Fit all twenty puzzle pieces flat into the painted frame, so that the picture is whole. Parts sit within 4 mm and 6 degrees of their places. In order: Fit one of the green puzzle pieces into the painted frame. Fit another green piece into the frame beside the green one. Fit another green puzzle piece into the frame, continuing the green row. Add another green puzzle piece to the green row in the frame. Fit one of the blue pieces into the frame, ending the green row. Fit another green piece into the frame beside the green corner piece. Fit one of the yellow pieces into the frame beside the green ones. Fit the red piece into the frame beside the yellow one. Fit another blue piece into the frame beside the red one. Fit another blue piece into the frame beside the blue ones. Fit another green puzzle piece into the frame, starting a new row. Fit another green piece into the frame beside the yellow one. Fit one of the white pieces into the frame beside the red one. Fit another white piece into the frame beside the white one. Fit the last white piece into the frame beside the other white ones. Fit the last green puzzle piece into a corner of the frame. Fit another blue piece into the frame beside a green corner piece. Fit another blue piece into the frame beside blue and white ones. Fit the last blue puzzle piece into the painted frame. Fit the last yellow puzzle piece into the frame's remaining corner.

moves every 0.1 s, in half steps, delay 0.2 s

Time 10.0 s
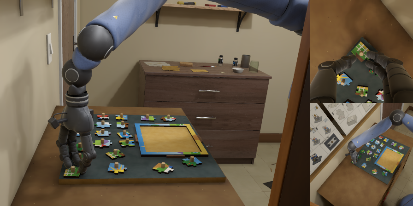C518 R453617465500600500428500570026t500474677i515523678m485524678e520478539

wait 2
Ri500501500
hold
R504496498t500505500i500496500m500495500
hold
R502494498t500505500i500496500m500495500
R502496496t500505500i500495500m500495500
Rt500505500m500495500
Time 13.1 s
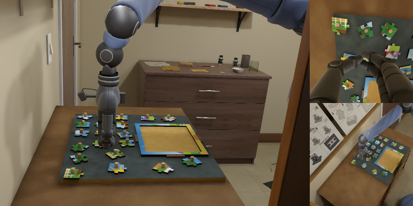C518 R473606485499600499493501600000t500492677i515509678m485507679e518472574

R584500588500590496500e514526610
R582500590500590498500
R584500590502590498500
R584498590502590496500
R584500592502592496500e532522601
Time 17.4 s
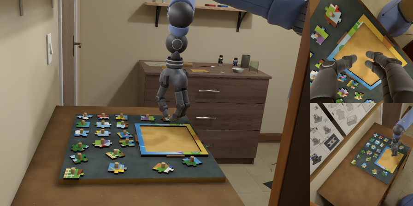C518 R523603543500600500574500433022t500477677i515521678m485521678e537476641

hold
R498498494500494500500
R492498484500486500500
R475498462500466500500
R459500441500444500500e469494441
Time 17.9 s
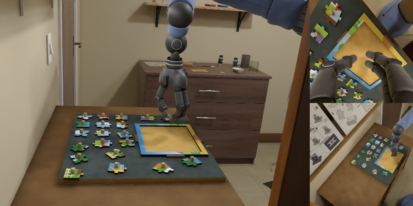C518 R522603542500600500576500436022t500477677i515521678m485521678e536476641

R443502421500424500500e462486419
R434502409500412502500
R430502407500406502500
R432502409500406502500
R432502411498406502500e472486403
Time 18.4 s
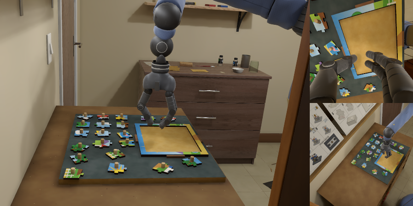C518 R508604524501600500600499492022t500477677i515521678m485521678e528474623

R432502413498408502500
R430502413498408502500
R430502413498406502500
R430502413498406504500e488488390
R430502415498408504500e494486386
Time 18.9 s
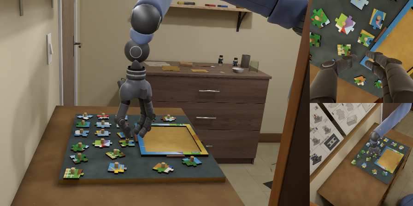C518 R489605501502600500571499570022t500477677i515521678m485521678e521470595

R428502417498408504500e498490386
R426502417498406502500
R426502417498406502500
R426506419498408502500
R429506421500412504500
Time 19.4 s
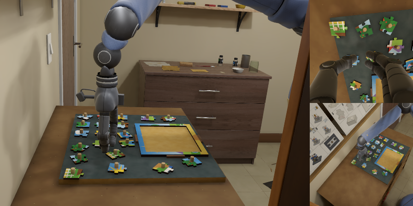C518 R469607479501600500493500600022t500477677i515521678m485521678e520467564

R443508437500430504500e508530404
R461510457498452504500e499542442
R480510480498476502500e494540478
R494508494498490502500e492532494
R500504500e492526504
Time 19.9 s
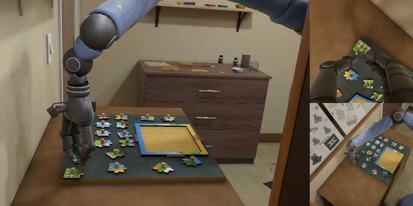C518 R454609462501600500436500576022t500477677i515521678m485521678e522471538

Re492526504
R504498500
R504498498
hold
hold
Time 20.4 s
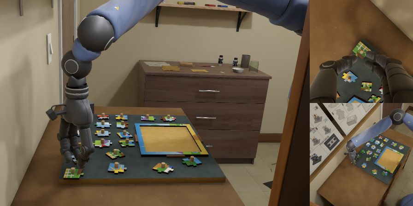C518 R454611462500600500434500575022t500477677i515521678m485521678e521476539

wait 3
R502498500
hold
R502498500
hold
hold
R502504498t500506500i500495500m500494500
R502510498
R504518498t500506500i500495500m500494500
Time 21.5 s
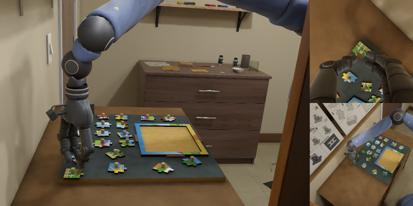C518 R454611462500600500434500575022t500477677i515521678m485521678e521476539

R504522498t500506500i500495500m500494500
R504518498t500506500i500495500m500494500
R502510498t500506500i500495500m500494500
Rt500506500i500495500m500494500
Rt500501499i500499499m500498499
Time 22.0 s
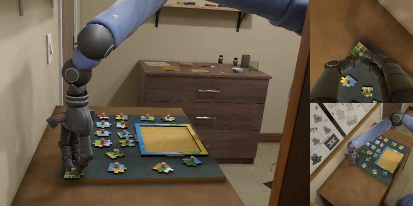C518 R454616462500600500434500575003t500487677i515514678m485512679e520479538

Rt500501499i500499499m500498499
Rt500502499i500498499m500498499
Rt500502500i500498500
hold
R502490498
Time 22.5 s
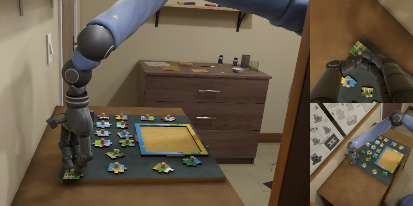C518 R454616462500600500434500575000t500491676i515510677m485507678e520479538

R504482500
R506470502502504500500
R512464510502510500500
R530462525500528500500
R549468547500548500500
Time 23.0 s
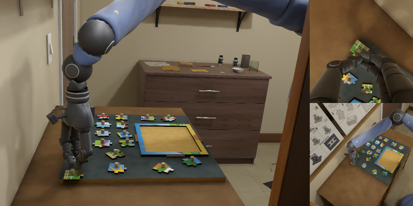C518 R454612462500600500435500576000t500491676i515509678m485507678e520477539

R567476569500570500500
R582488582500584498500
R588496588500590498500
R588498588500590498500
R586498586500590498500e500522616
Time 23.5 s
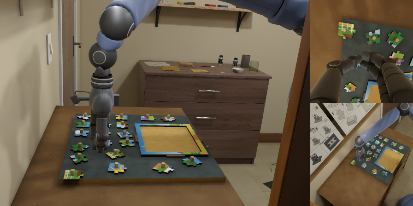C518 R470606479499600500486500599000t500491676i515509678m485507678e518472563

R584498584502592496500e506520610
R584500586502592496500e510524606
R584502588502590498500e514526606
R582500588500590498500e520524608
R582500590500590498500
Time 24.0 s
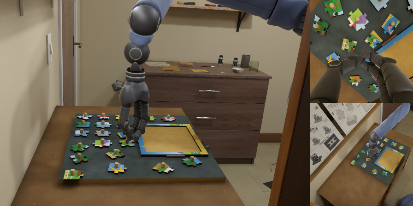C518 R492606502499600500564501577000t500491676i515509678m485507678e519476595

R582498590502590496500
R580498591502590496500
R582500592502592498500e540516603
R584500596502594498500e546516603
R582502596500592498500e554492597
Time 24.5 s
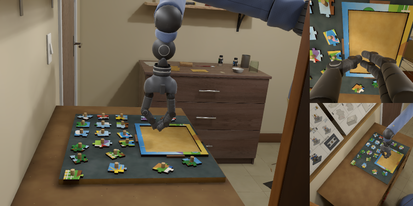C518 R512606527499600500600501504000t500491676i515509678m485507678e526482624

R578504593500586498500e556484585
R567508577502574498500e547494573
R549514555502554498500
R529516531502532498500
R512516512
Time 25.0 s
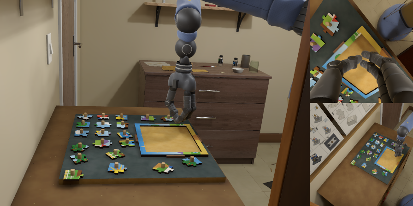C518 R532608550499600500575501434000t500491676i515509678m485507678e539481647

R504510502500504498500
R502504498
R504500498
hold
hold
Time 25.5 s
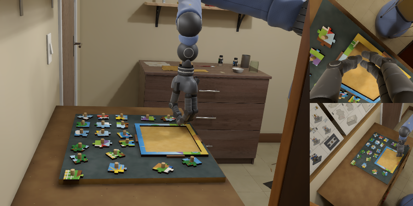C518 R534611553500600500568500427000t500491676i515509678m485507678e541484652

R502498498
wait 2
R502492498t500499500i500501500m500501500
R502484498t500494500i500506500m500507500
R500472494t500488500i500510500m500513500
R494466488t500487500i500511500m500513500
R477466472
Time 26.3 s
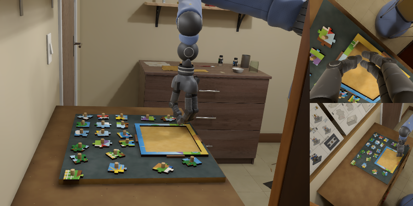C518 R534610553500600500568500427000t500490676i515511677m485508678e541483652

R465470457e479478460
R457480447e473482454
R457488449
R471496465
R486496480
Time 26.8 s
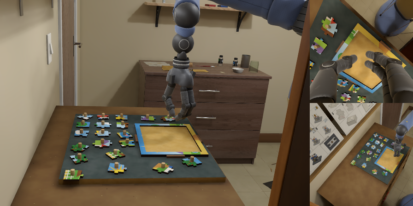C518 R527603545500600500568500427022t500477676i515521678m485521678e538478644

hold
R502496496
hold
hold
hold
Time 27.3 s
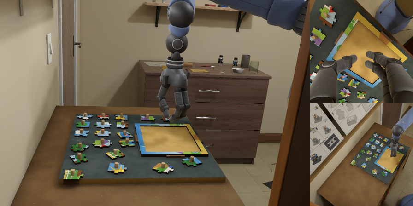C518 R523602541500600500568500427022t500477676i515521678m485521678e535478639

R502498498
R502498498500498500500
R498498494500494500500
R492498484500486500500
R475500462500466500500
R457502441500444502500e471492441
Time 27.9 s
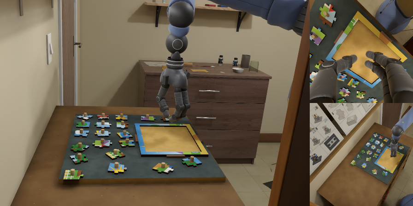C518 R522602540500600500570500428022t500477676i515521678m485521678e535478639

R445502423502424502500
R436500413500414500500
R434502409500408500500e464494407
R432504411498406502500e470488405
R432502411498406502500e474486402
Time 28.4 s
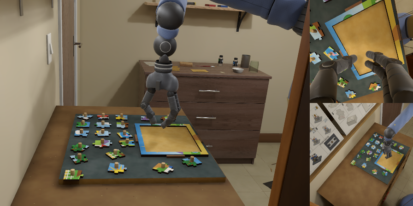C518 R510603524501600501597499475022t500477676i515522678m485521678e526476621

R432502413498406502500e478486402
R432502413498406502500
R432504417500408502500
R434504419498410502500
R432502419498408502500
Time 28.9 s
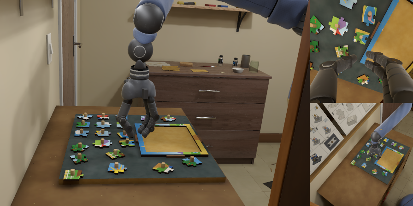C518 R492605501501600501582499558022t500477676i515522678m485521678e520471594

R430502417498406504500e498490388
R428502417498406504500e502492380
R426502417498406502500e508496378
R424504419498408502500
R427508421498410502500
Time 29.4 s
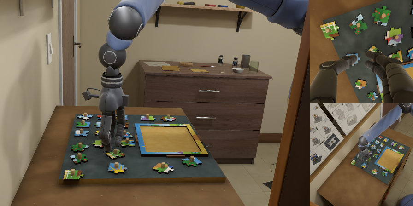C518 R473607479501600501511499599022t500477676i515522678m485521678e519468564

R441510435500424504500e510530398
R457510453500446504500e503540434
R478510476498470502500e495540470
R492508492498488502500e492534492
R500506500e492528502
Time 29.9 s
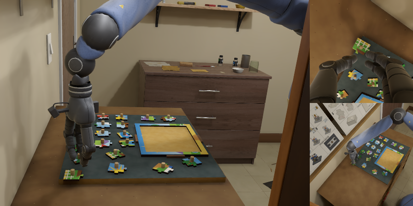C518 R456609462501600501445500584022t500477676i515522678m485521678e522472536

R502500500e492526502
R504500500
hold
hold
R502504498t500501500m500499500
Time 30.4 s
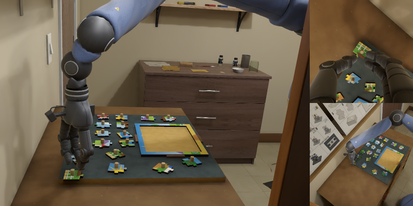C518 R454611460500600500438500578022t500477676i515522678m485521678e521477537

R502512500t500505500i500496500m500496500
R502518500
R500520500t500505500m500496500e492538496
R502516500t500505500i500496500m500496500e490542498
R502512500t500504500m500496500e494530500
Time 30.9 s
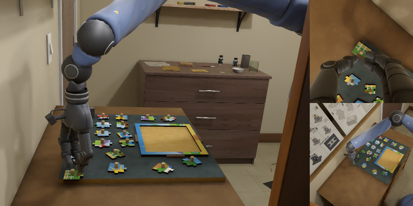C518 R454614460500600500438500578016t500480676i515519678m485518678e520479537

Rt500504500i500496500m500496500e498518492
Rt500504500i500496500m500496500
Rt500504500i500496500m500496500
Rt500504500i500496500m500496500
Rt500499500i500501500m500496500
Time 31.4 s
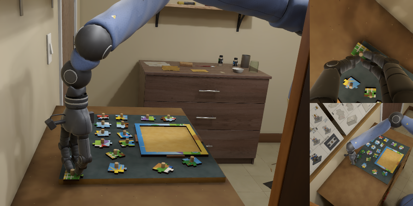C518 R454616460500600500438500578005t500486676i515515678m485513678e519483538

Rt500501500i500499500m500501500
R504490498m500501500
R504482498
R506470502500504500500
R512464510500510500500t500501500m500499500
